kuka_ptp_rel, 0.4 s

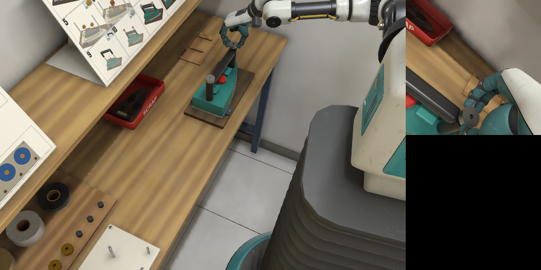R joints -14 64 101 49 -45 21, 418 -512 173, 0 -1 -100, 100 -9 0, 21, tips 16 30 124, 24 66 125, 7 66 125, -10 43 56, -22 42 51. Torso joints 457. Base. Camera 231 534 1035, 16 -59 -79, -96 -28 1

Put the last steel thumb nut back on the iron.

PTP_REL {A1 5.13, A2 -3.71, A3 -2.24, A4 0.62, A5 -5.63, A6 -4.52}
GRIP(31.2)
SET_thumb({thumb_x -1.3, thumb_y -18.5, thumb_z 3.1})
SET_index({index_x 0.9, index_y 11.8, index_z 1.2})
SET_middle({middle_x 0.8, middle_y 14.3, middle_z 2.5})
